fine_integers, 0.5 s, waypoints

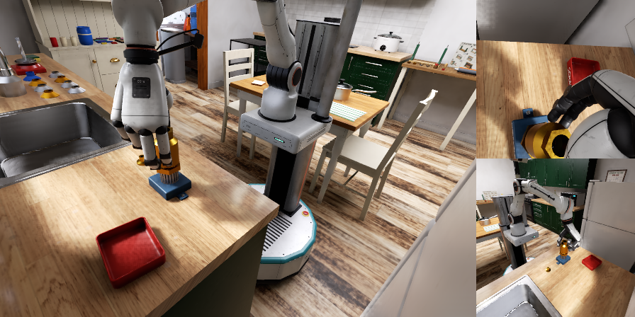R 670 64 136, -27 -28 -92, 61 69 -39, 69, tips 22 21 177, 34 111 178, 9 112 179, -14 58 91, -31 57 82. Base. Camera 946 528 449, -65 -53 -55, -67 74 7
67046,6351,13615,-10510,-27402,5419,6890,2160,2137,17697,3369,11148,17827,876,11165,17852,-1404,5780,9062,-3120,5659,8181,0,0,0

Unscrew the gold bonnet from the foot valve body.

67011,6123,13576,-20196,-19872,3890,6861,2208,2131,17698,3362,11103,17825,873,11146,17851,-1395,5670,9344,-2959,5532,8456,10,-2,1
